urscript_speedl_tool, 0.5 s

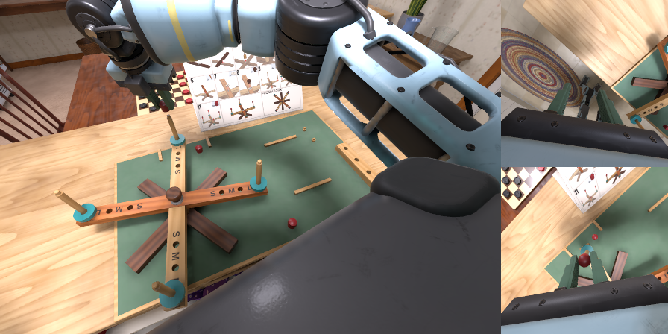R -211 294 433, 4 95 29, 99 0 -13, 22. L -405 289 -48, 1 100 1, 64 -1 77, 49. Base. Head -30 51. Camera 1312, 0 78 62, 100 0 0

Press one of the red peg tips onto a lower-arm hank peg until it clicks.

speedl(in_tool([-0.019, 0.000, 0.059, 0.00, 0.00, 0.00]), a=5) # right
rq_move(226) # right
speedl(in_tool([0.000, 0.000, 0.000, 0.00, 0.00, 0.00]), a=5) # left
rq_move(141) # left
set_base([0.000, 0.000, 0.000])
set_head([0.00, 0.00])
